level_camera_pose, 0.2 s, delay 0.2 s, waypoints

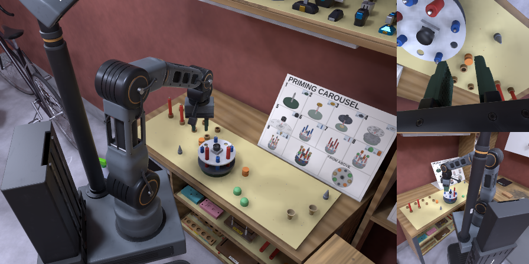R -7 741 928, 1 100 0, -100 1 3, 32. Base. Camera 922, -1 64 77, 100 2 0
R498685482501600500400501503032 B500500500

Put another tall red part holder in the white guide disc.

R487691515501600500400501503032
